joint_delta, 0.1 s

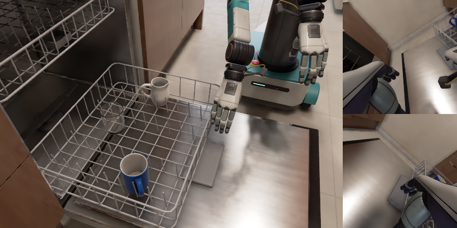R joints 11 4 -16 78 -13 -36 26, 482 -124 68, 0 0 -100, 100 0 0, 93, tips 15 -10 122, 21 103 119, 4 105 123, -13 105 119, -28 101 98. L joints -9 -7 -28 119 -43 -70 44, 381 40 244, 0 0 -100, -94 -34 0, 93, tips 15 10 122, 21 -103 119, 4 -105 123, -13 -106 119, -28 -102 98. Torso joints 133. Camera 1151 -82 725, -67 -25 -70, -35 94 0

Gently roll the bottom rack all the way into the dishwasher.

R505535478499502501551500 L500500500499500501501500
